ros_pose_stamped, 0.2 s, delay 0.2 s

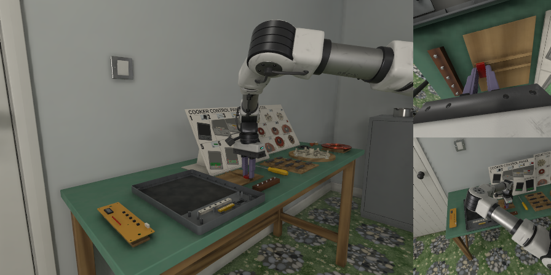R 689 -225 27, 0 -1 -100, 90 -44 0, 18. Base. Camera 529 595 299, 36 -92 -16, -93 -37 -2
pose: {position: {x: 0.6887, y: -0.2251, z: 0.0274}, orientation: {x: 0.849, y: 0.528, z: -0.004, w: 0.004}}
gripper: {position: 0.0179}
base: {forward: 0.0000, left: 0.0000, turn_left: 0.000}

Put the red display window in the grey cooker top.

pose: {position: {x: 0.6888, y: -0.2246, z: 0.0364}, orientation: {x: 0.849, y: 0.528, z: -0.004, w: 0.004}}
gripper: {position: 0.0149}
base: {forward: -0.0001, left: 0.0002, turn_left: 0.000}
